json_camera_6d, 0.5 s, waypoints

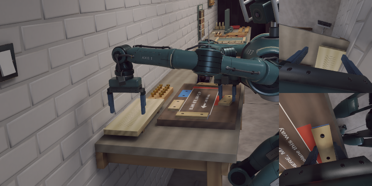R 408 25 1607, 7 96 26, 88 6 -47, 49. L -44 63 1274, 7 96 28, -95 -2 31, 110. Base. Camera 523, -6 -96 -27
{"right": {"position": [0.408, 0.025, 1.607], "rotation": [0.468, -0.262, 0.844, 0.881, 0.064, -0.469], "gripper": 0.049}, "left": {"position": [-0.044, 0.063, 1.274], "rotation": [-0.300, 0.284, -0.911, -0.951, -0.018, 0.307], "gripper": 0.110}, "base": [0.000, 0.000, 0.000]}

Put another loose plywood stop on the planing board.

{"right": {"position": [0.408, 0.026, 1.607], "rotation": [0.468, -0.261, 0.844, 0.881, 0.057, -0.470], "gripper": 0.064}, "left": {"position": [-0.044, 0.063, 1.274], "rotation": [-0.300, 0.283, -0.911, -0.951, -0.018, 0.307], "gripper": 0.110}, "base": [0.000, 0.000, 0.000]}
